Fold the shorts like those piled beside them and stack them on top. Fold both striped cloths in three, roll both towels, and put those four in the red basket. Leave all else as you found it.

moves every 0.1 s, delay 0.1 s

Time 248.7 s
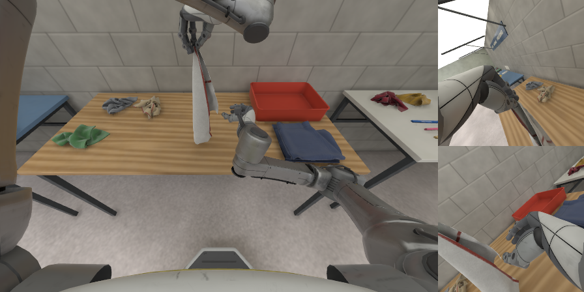C549 R509589370437534570574500567029t515528634i525573635m506573635r489574631e596612304 L479538385467589531587542473000t517457635i525447635m504450635r488449631e443490316 E500549

R493501505 Lt505463481
R490503508 Lt505463481
R488504510 Lt505463481
R489504510 Lt505463481
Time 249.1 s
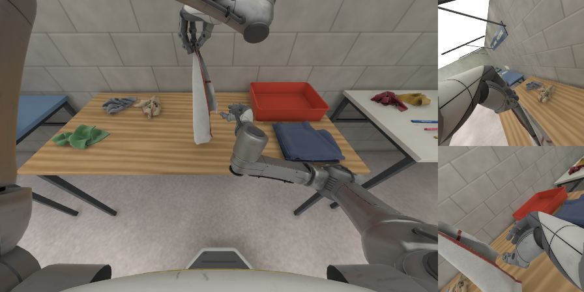C549 R506590372437534570574500567029t515528634i525573635m506573635r489574631e594612305 L479538385467589531587542473000t517457635i525447635m504450635r488449631e443490316 E500549

R489503510 Lt505463481
R489504509e492498506 Lt505463481
R489504510e493497507 Lt505463481
R490504511e491502504 Lt505463481
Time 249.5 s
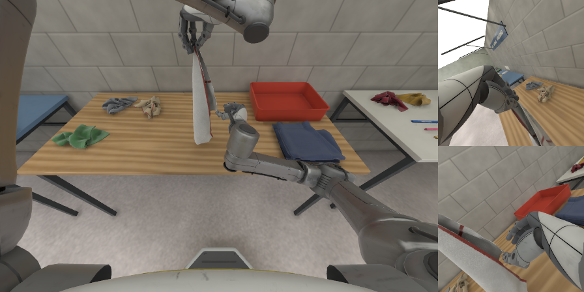C549 R502592376437534570574500567029t515528634i525573635m506573635r489574631e590612307 L479538385467589531587542473000t517457635i525447635m504450635r488449631e443490316 E500549

R490504511e485510498 Lt505463481
R490505510e484512496 Lt505463481
R490505510 Lt505463481
R492504508 Lt505463481
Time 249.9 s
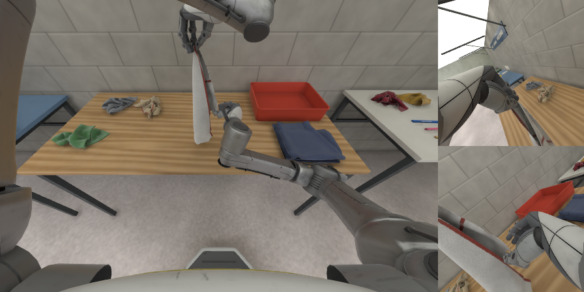C549 R498594381437534569574500567029t515528634i525573635m506573635r489574631e585614307 L479538385467589531587542473000t517457635i525447635m504450635r488449631e443490316 E500549

R495501504 Lt505463481
Lt505463481
R500499499 Lt505463481
Lt505463481
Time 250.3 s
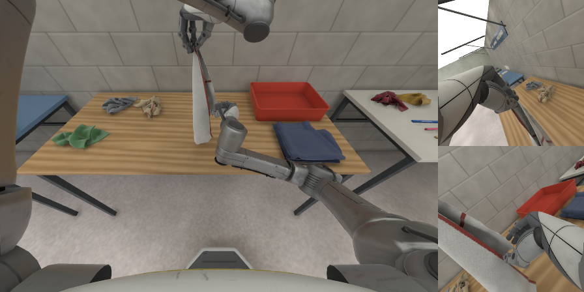C549 R496595384437534569574500567029t515528634i525573635m506573635r489574631e583615307 L479538385467589531587542473000t517457635i525447635m504450635r488449631e443490316 E500549

Lt505463481
Lt505463481
Lt505463481
Rt500501500i500498500m500497500r500497500 Lt505463481
Rt500503500i500496500m500495500r500495500 Lt505463481
Rr500495500 Lt505463481
Rt500503500i500496500m500495500r500495500 Lt505463481
Rt500503500i500496500m500495500r500495500 Lt505463481
